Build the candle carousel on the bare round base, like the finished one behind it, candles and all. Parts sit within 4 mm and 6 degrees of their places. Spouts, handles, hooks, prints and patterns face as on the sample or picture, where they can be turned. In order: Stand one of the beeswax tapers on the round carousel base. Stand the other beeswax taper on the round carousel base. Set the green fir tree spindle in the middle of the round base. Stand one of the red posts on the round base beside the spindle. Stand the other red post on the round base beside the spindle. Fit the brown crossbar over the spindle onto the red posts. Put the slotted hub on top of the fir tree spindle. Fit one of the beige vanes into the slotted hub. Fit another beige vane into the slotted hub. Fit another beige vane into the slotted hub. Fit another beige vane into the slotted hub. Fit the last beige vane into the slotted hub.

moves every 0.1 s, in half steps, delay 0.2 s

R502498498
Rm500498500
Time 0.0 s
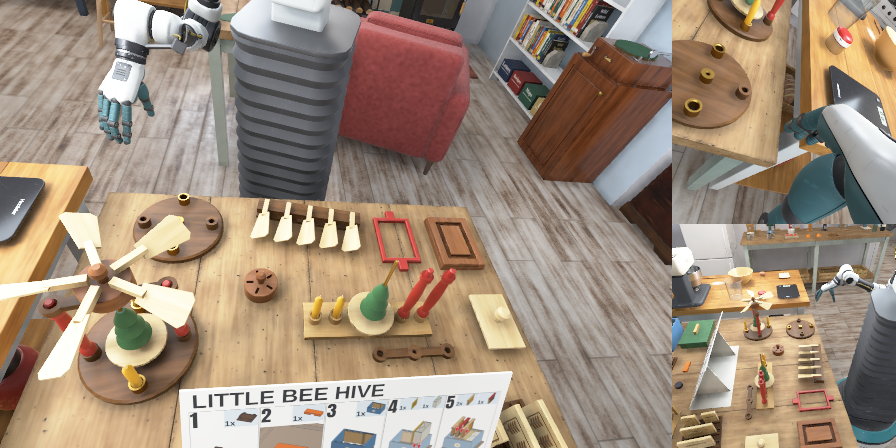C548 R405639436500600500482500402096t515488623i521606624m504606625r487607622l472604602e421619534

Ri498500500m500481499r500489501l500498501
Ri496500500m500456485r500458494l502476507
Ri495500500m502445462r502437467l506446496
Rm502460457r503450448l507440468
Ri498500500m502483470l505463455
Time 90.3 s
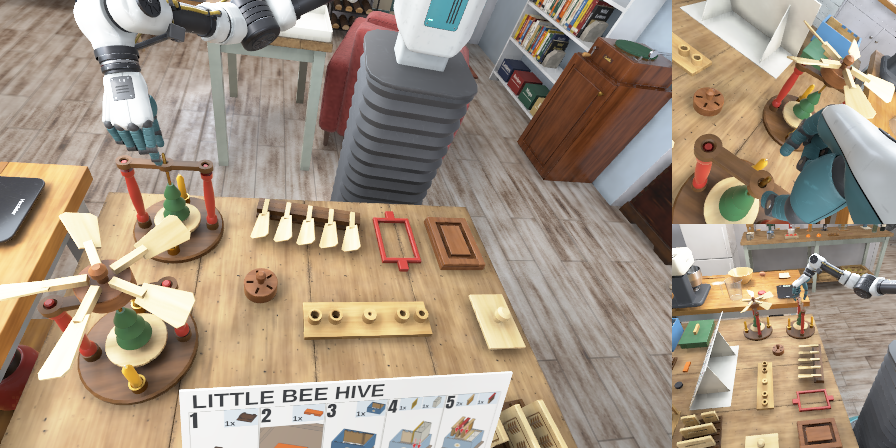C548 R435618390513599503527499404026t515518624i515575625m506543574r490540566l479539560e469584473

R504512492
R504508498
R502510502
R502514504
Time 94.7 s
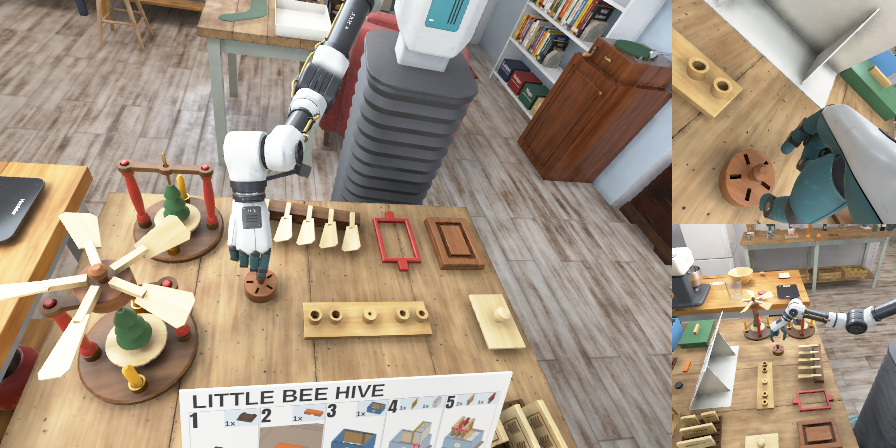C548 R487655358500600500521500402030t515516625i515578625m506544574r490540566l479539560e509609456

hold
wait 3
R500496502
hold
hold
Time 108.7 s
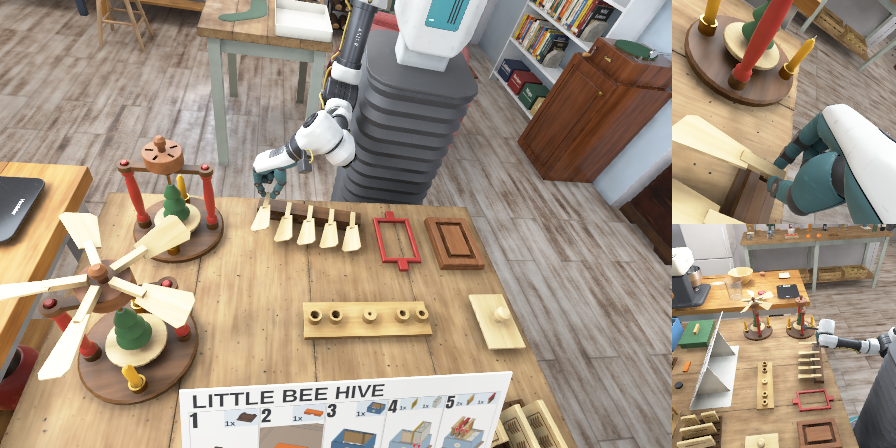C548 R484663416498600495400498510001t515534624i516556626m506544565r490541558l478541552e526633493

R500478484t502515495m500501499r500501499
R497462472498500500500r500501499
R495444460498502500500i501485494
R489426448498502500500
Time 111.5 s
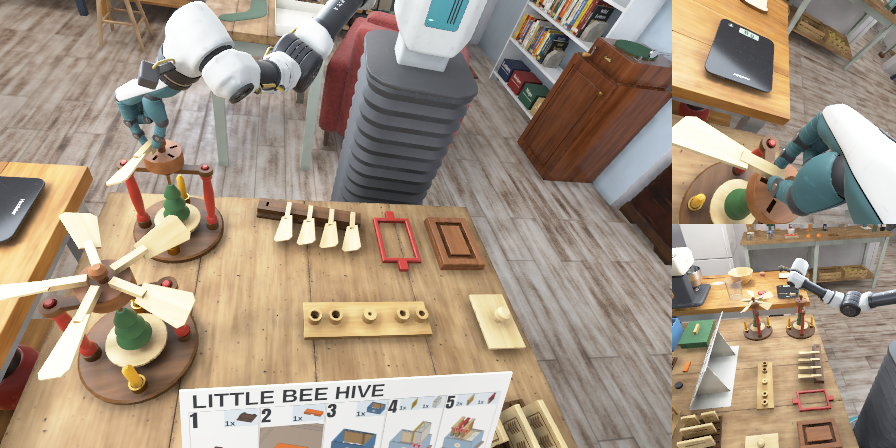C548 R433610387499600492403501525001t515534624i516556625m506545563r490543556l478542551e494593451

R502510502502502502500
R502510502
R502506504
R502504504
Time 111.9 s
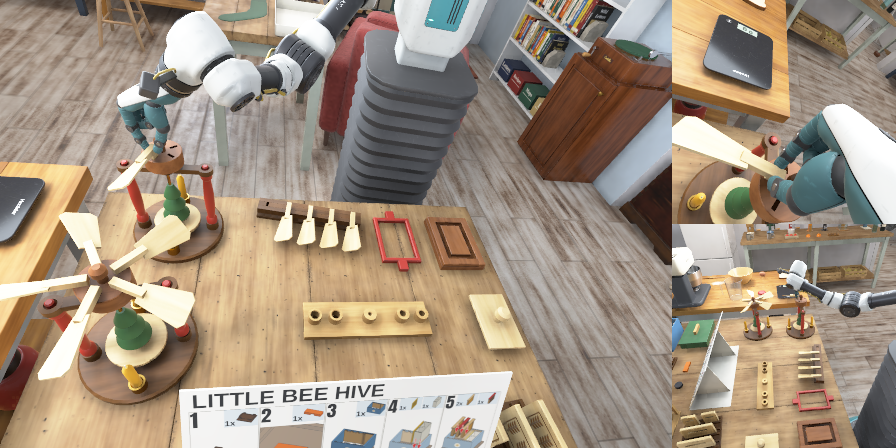C548 R434612387498600493403500526001t515534624i516556625m506545563r490543556l478542551e496593450

hold
R502500502
hold
hold
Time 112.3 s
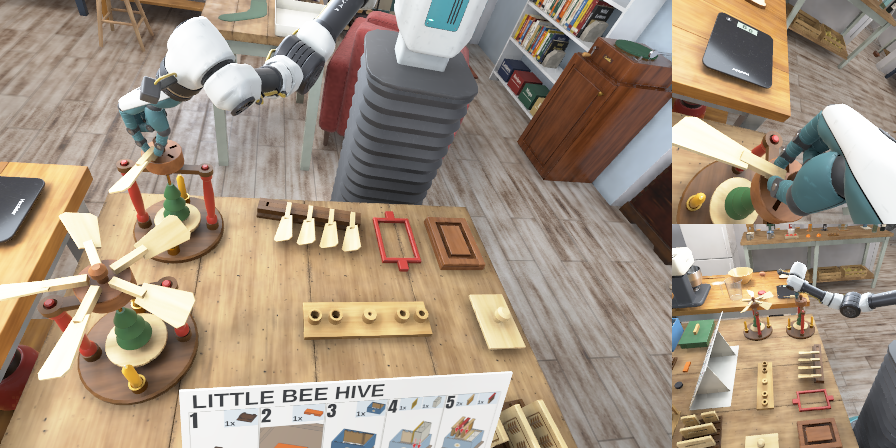C548 R434613387498600493403500526001t515534624i516556625m506545563r490543556l478542551e496594450

hold
R502502502t503516495i503483494
R504506502t503517494i503483493
R504512504502500498500
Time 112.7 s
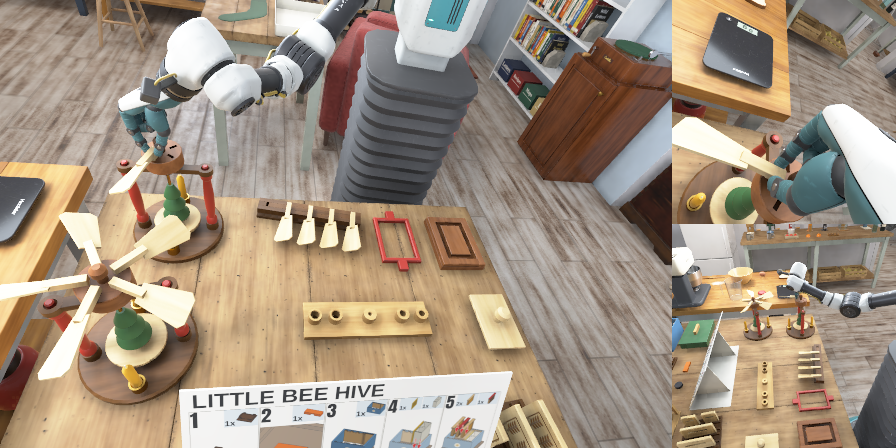C548 R434614387498600493403500526001t515534624i516556625m506545563r490543556l478542551e496594450

R504516504502498498500
R504516502
R504514502
hold
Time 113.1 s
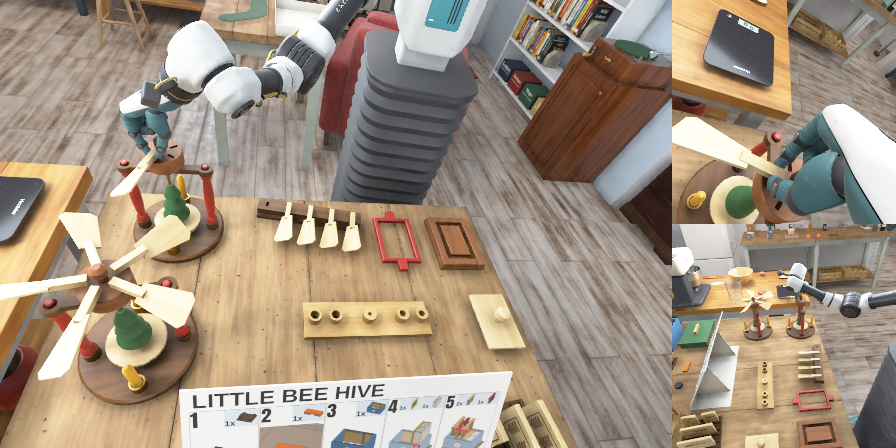C548 R434615387498600494403500526001t515535624i516556625m506545563r490543556l478542551e496594451

hold
R502500502
R502496502
R502494502
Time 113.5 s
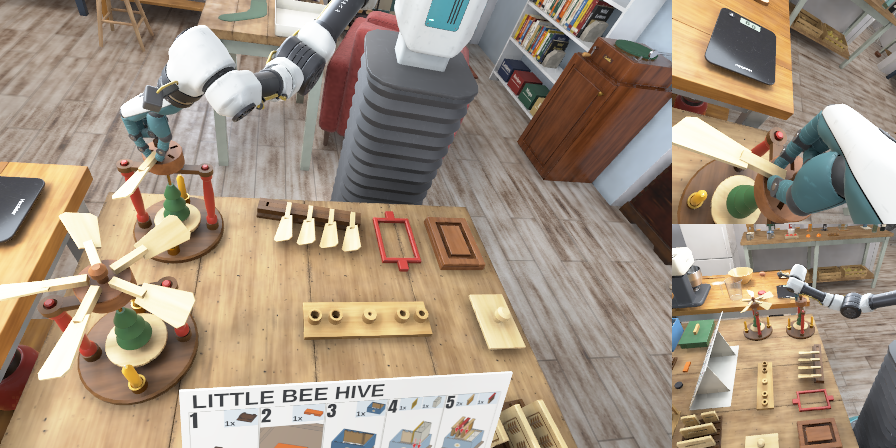C548 R434616387498600494403500525001t515535624i516556625m506545563r490543556l478542551e496595451

hold
hold
Rt502508498i502491497
R504494504t500501500i500499500
R504492504t500498500i500502500
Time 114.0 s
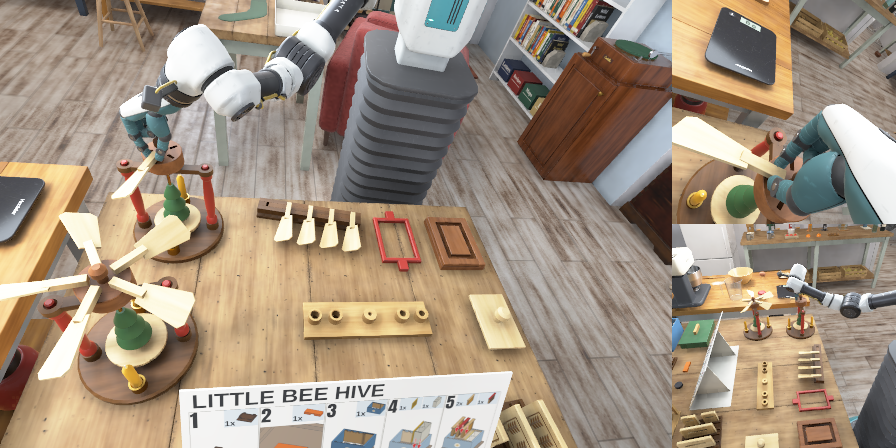C548 R434616387499600494403500525001t515534624i516556626m506545563r490543556l478542551e496595451

R502492502t500496500i499504500
Rt500494499i499508499m500500502r500499502l500499501
Rt500495500m500501504r500497503l500500503
Rt500499500m500499504r500498506l500499503
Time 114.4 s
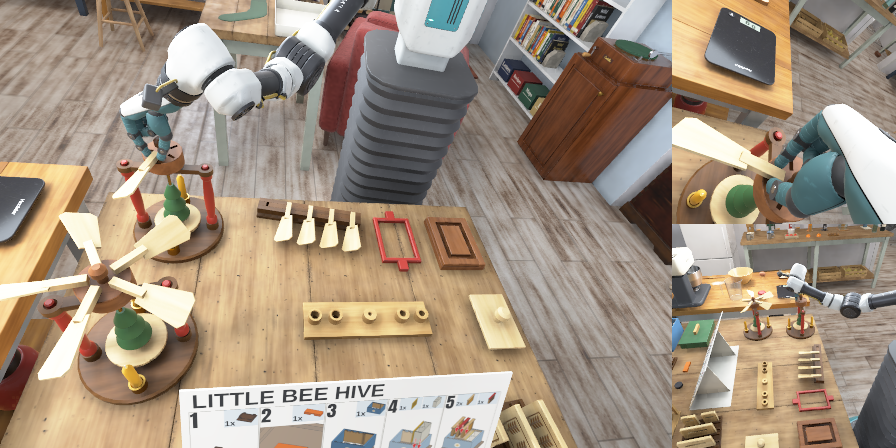C548 R434616387499600494403500525006t515531624i516559626m506545563r490543556l478542551e496595451

Rm500498507r500499504l501498506
Rm500499506
Ri500499500m500501504r500500502l500500503
Ri500499500m500500502r500500502l500500502
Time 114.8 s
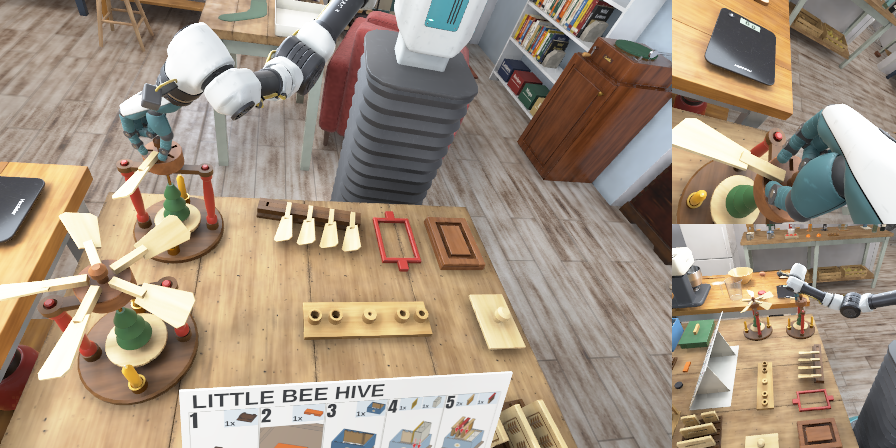C548 R434616387499600494403500525011t515529624i515566625m506543570r490540562l478540556e496594451

R504496506m500500502r500500502
Rr500500502
Rr500500502
hold
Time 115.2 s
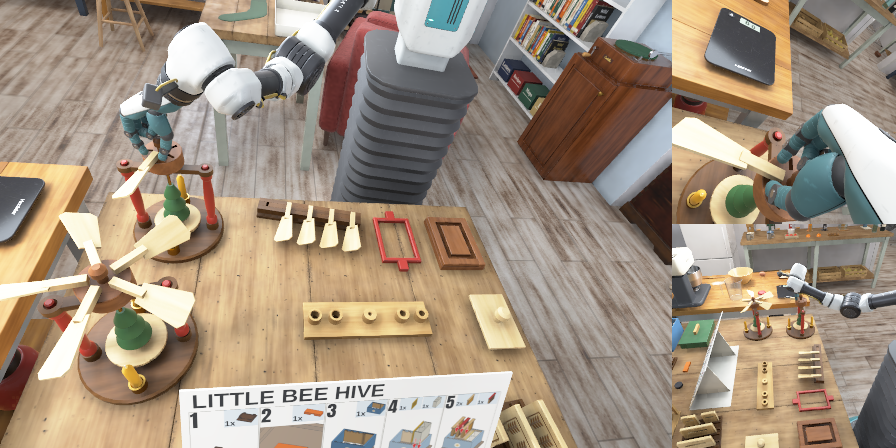C548 R434616387499600494403500525011t515529624i515565625m506544573r490540564l478539559e496595451

hold
R502488502t500491500i500509500
R502476502
R502458504
R502444504
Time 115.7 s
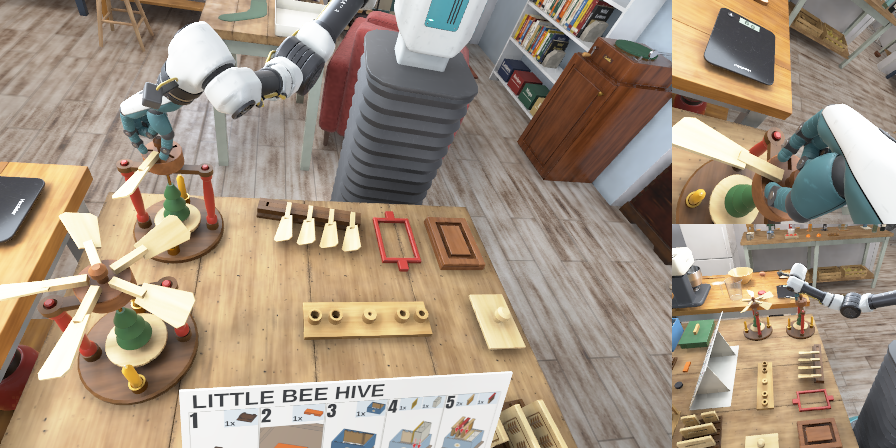C548 R434615387499600494403500525013t515527624i515567625m506544574r490540566l478539559e496595451

R502434504
R504432502
R504444504
R504460504
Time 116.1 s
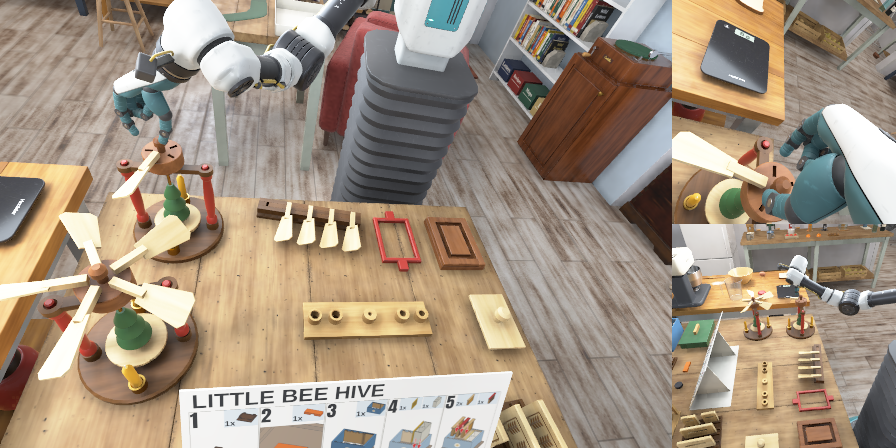C548 R434604388499600494403500525024t515520624i515574625m506544574r490540566l478539559e495591449

R502478504
hold
hold
hold
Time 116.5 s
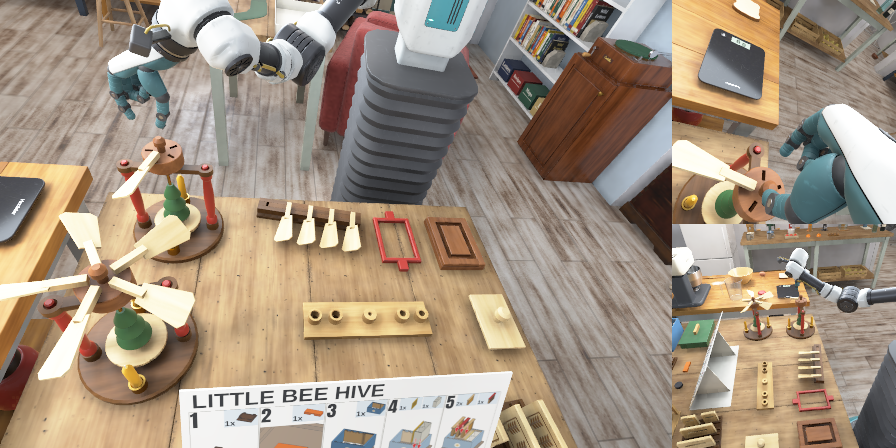C548 R434598388499600494403500525024t515520624i515574625m506544574r490540566l478539559e495587446

B496498503
B489494508
B481489515
R498494510500500500500 B473485520
B467482525
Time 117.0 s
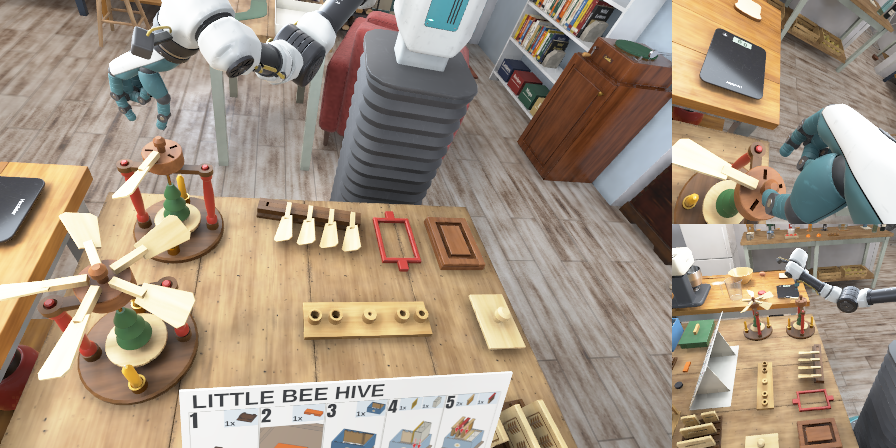C548 R435598387499600495403500525024t515520624i515574625m506544574r490540566l478539559e494587448

B462479528
B459476531
B456474533
B455474534
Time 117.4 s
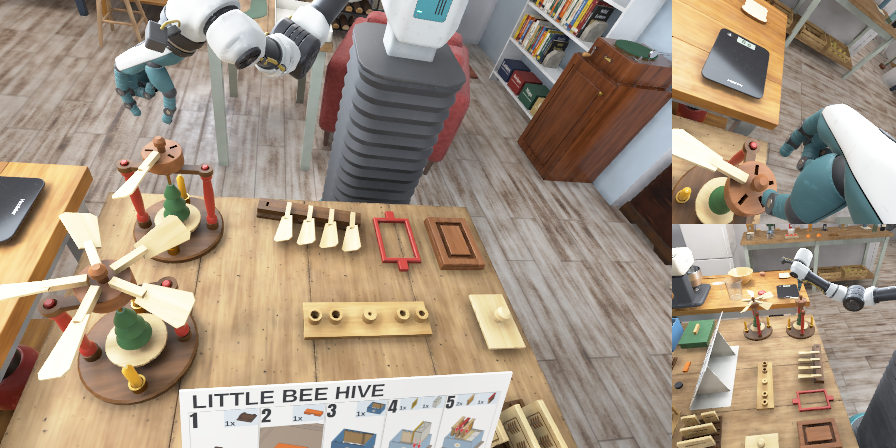C548 R436598392499600495402500518024t515520624i515574625m506544574r490540566l478539559e492587455

B456475534
B460477531
B463479528
B467482525
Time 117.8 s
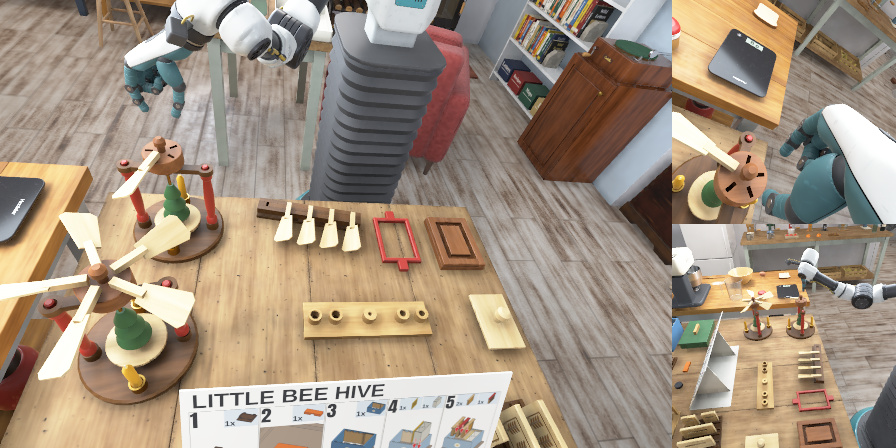C548 R438598397500600495400500508024t515520624i515574625m506544574r490540566l478539559e487587465

B473485521
B481489515
B489493509
hold
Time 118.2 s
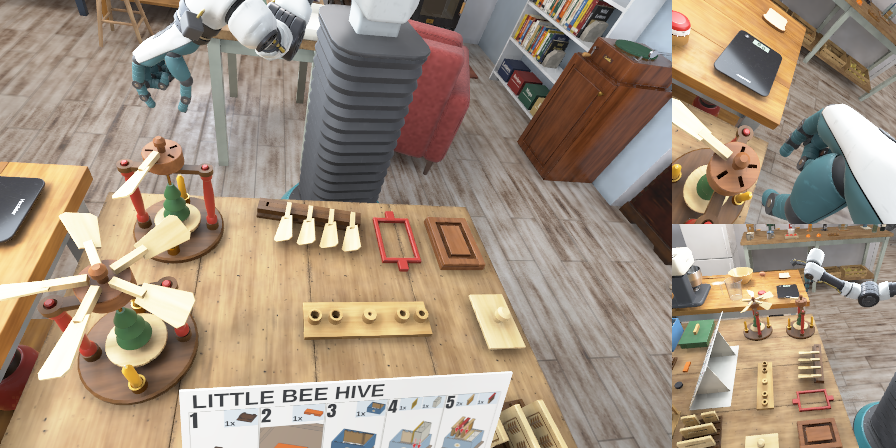C548 R439598401500600494400500500024t515520624i515574625m506544574r490540566l478539559e484587472

hold
hold
hold
hold
